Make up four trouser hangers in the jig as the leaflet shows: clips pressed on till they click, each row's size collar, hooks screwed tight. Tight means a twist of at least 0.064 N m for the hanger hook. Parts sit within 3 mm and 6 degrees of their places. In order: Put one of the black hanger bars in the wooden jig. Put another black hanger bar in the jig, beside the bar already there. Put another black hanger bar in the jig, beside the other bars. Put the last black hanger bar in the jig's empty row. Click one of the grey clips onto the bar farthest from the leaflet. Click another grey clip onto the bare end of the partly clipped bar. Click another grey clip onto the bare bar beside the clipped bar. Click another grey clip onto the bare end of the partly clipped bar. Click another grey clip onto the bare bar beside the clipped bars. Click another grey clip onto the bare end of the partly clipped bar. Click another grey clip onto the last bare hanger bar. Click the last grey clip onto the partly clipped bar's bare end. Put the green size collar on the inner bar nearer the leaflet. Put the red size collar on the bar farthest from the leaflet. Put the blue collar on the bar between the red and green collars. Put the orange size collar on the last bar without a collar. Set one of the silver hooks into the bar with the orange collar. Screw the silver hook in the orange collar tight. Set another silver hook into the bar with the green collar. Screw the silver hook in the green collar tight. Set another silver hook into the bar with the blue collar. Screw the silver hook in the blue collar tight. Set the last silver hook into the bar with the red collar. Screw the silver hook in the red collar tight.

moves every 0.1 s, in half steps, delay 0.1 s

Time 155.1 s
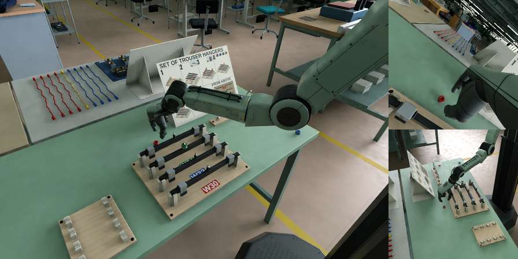C539 R468658438500600500440500580023t519527648i520585650m508552589r486549580e568589382

hold
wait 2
R486520503t500503500i500496500
R474542509500502498500t500504500i500494500
R480554507
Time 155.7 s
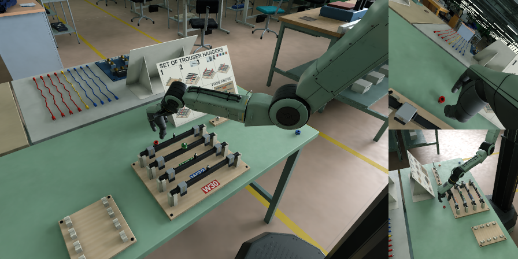C539 R466660438499600500440500580022t519528648i520585650m508552589r486549580e566588383

R490556504t500503500i501494500
R498546500t500503500i501494500
R502526498i501494500
R502512498t500503500i501494500
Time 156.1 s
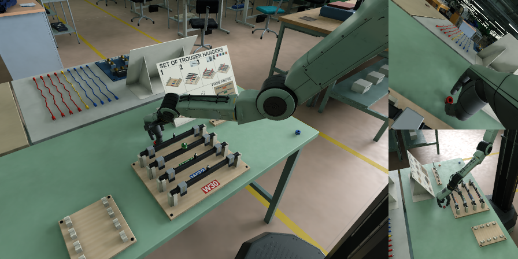C539 R463671439501600500440501580014t520532648i521577650m508552589r486549580e558583386

Rt500503500i501494500
Rt500504500i501494500
Rt500499500i500498500
Rt500503499i500496498m500500499r500500499
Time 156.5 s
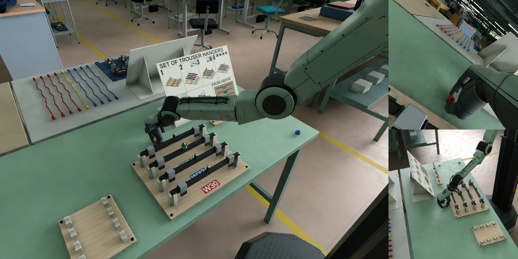C539 R463673439500600500440500580009t520534649i522571651m508552589r486549580e558582386

Rt501507498i501493497m500500496r500500496
Rt501511498i501491497
Rm500500496r500500496
Rm500500496r500500497
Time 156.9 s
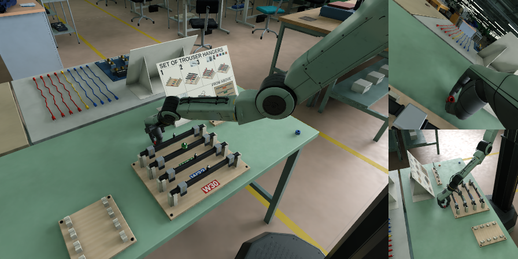C539 R464673439500600500440500580007t520535648i522570650m508553586r486549577e558583386

Ri502490497m500500496r500500497
R500498500m500500496r500500497
R500484502m500500496r500501497
R500466500
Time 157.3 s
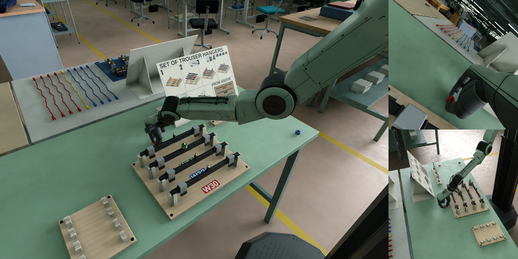C539 R463672439500600500440500580007t520535649i522570650m508553581r486549573e559583385

R502444490m500500497r500501497
R507432476m500501497r500501497
R513430458
R520434441
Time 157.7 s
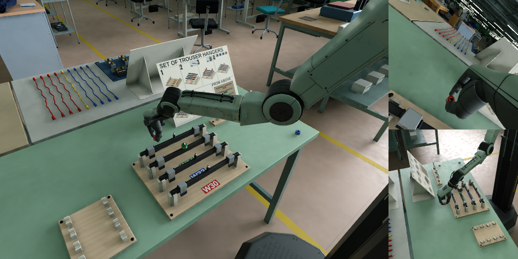C539 R464661437500600500441500580007t520535649i522570650m508553578r486550569e563586383

R529440423m500500499r500501499
R539446411
R553454404
R566462402
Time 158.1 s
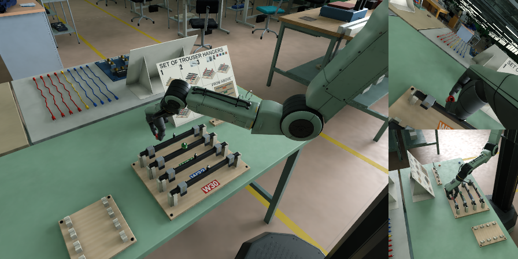C539 R470647421500600501441499580007t520535649i522570650m508554576r486551568e575593374

R579470407
R589478413
R599486423
R608494434
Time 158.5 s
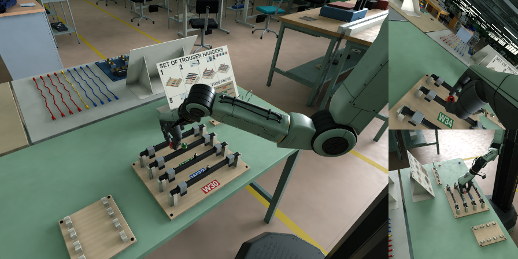C539 R487640400499600501441499580007t520535649i522570650m508554576r486551568e593598366

R608504448
R601514462
R573524475
R538530487
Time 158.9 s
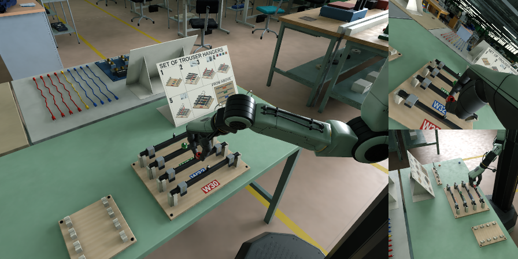C539 R510640389500600501441499580007t520535649i522570650m508554576r486551568e617599363

R514524497
hold
hold
hold
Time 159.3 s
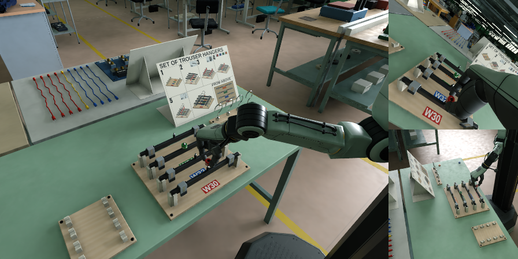C539 R516644387500600500440500580007t520535649i522570650m508554576r486551568e622599363

hold
R502514500500498500500
R502526498
R502528498
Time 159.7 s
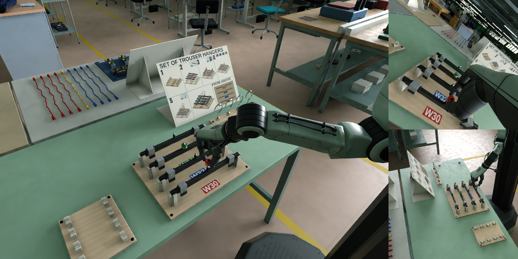C539 R516647387501600500440500580007t520535649i522570650m508554576r486551568e623599363

R500524500
R500522500
R502524500t502510497i501492497
R502516500
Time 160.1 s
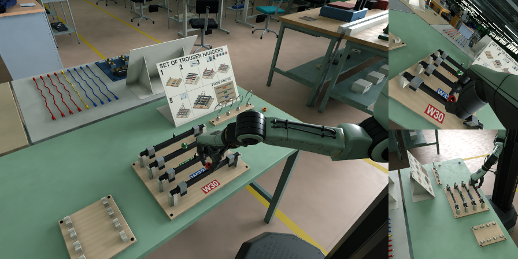C539 R516651387500600500440500580007t520535649i522570650m508554576r486551568e623599363

hold
hold
hold
hold
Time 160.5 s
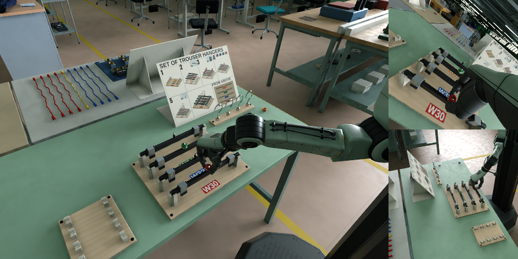C539 R516653387500600500440500580007t520536648i522571650m508554576r486551568e624599363

hold
Rt500506499i500494499
R498498500t500501500i500499500
Rt500499500i501500500
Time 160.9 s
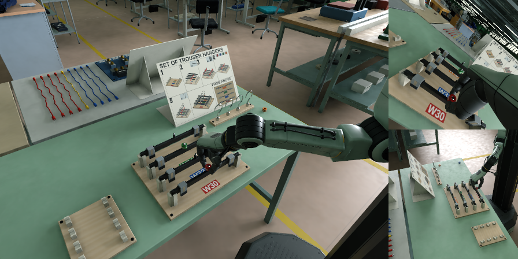C539 R516653387500600500440500580007t520536648i522571650m508554576r486551568e624598363

R500498500i500500499
R500498500t500499500i500501500
R500494500t500499500
R500474500t501496500i500504500
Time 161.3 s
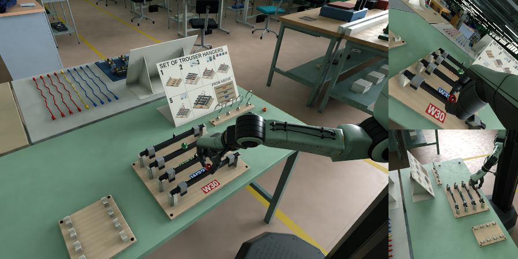C539 R516652387500600500440500580010t520534648i522573650m508554576r486551568e624599363

R502458504t500493500i499510499m500499505r500498504
R503460520t499492500i498511499r500497507
R505470540t499495500i498508500m500499509r500497508
R508482566t499499500m500499508r500499507
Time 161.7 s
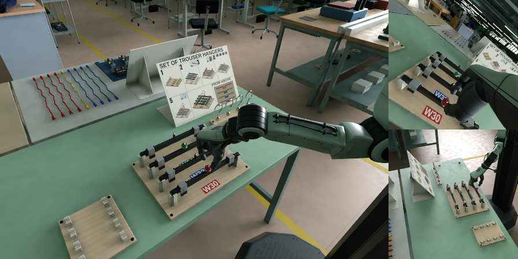C539 R516645389500600500440500580020t520528648i521581650m508553580r486549571e623599363

R513492585m500500504r500500505
R519498593m500500503
R521502595m500500503r500500502
R525504597
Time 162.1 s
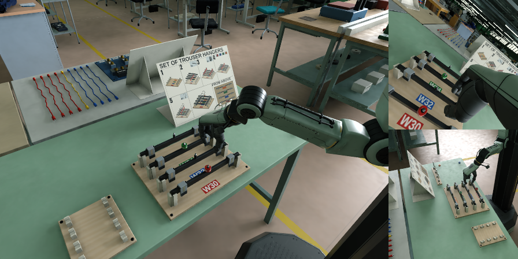C539 R519643406500600499440501580022t519527648i520585650m508552586r486548579e622599360

R531506597m499501502
R537508597
R541510598502500500500
R549512596
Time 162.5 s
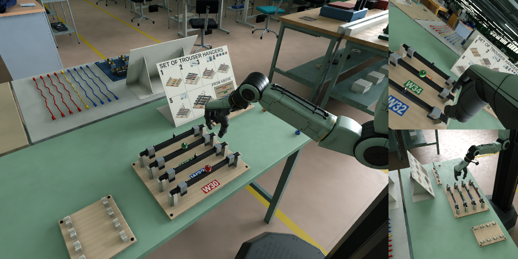C539 R526644427500600499439501580022t519527648i520585650m508552589r486548580e617599358

R557512592
R565514588
R573516583
R583516575
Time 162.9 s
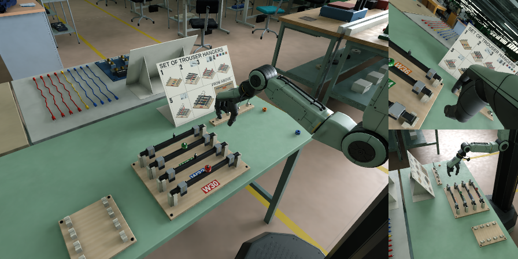C539 R538647448500600499439501579023t519527648i520585650m508552589r486548580e612599360

R592518565
R600518554
R605516544
R607516532
